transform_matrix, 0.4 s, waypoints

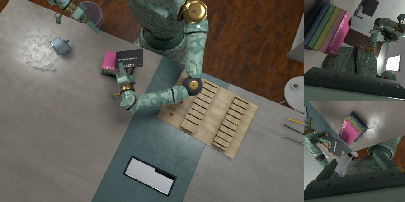R 402 -138 984, -13 62 -77, -29 -77 -57, 110. L 463 65 909, -64 -75 -16, 2 -23 97, 3. Base. Camera 749 483 1991, -20 -17 -96, -59 81 -2
right matrix: 0.949 -0.287 -0.129 0.402 -0.147 -0.767 0.625 -0.138 -0.278 -0.574 -0.770 0.984; gripper: 0.110
left matrix: 0.772 0.021 -0.635 0.463 -0.615 -0.229 -0.755 0.065 -0.161 0.973 -0.164 0.909; gripper: 0.003
base: 0.000 0.000 0.000

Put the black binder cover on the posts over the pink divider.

right matrix: 0.949 -0.287 -0.130 0.401 -0.146 -0.766 0.626 -0.138 -0.279 -0.575 -0.769 0.984
left matrix: 0.642 -0.052 -0.765 0.475 -0.766 -0.006 -0.643 0.006 0.029 0.999 -0.044 0.902; gripper: 0.000
